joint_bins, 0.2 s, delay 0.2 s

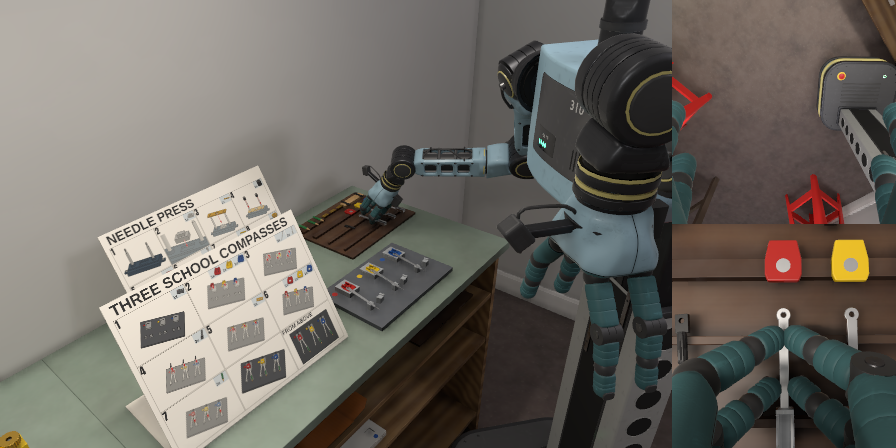R joints -26 20 29 102 14 -61 122, 329 -553 34, 32 -38 -87, -76 -65 0, 0, tips 18 -6 132, 19 7 132, -19 10 132, -19 -10 132. L joints 20 120 -6 105 -58 97 -80, 351 448 468, 0 0 -100, 0 -100 0, 112, tips 19 66 131, 19 -66 131, -19 -66 131, -19 66 131. Torso joints 793. Base. Camera 622 794 814, -12 -85 -51, -98 17 -5

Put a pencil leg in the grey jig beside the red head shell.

127 129 131 138 130 119 128 0 128 128 128 128 128 128 128 128 128 128 128 128 128 128 128 128 128 128 128 255 128 128 128 128 128 128 128 128 128 128 128 128 128 128 128 128
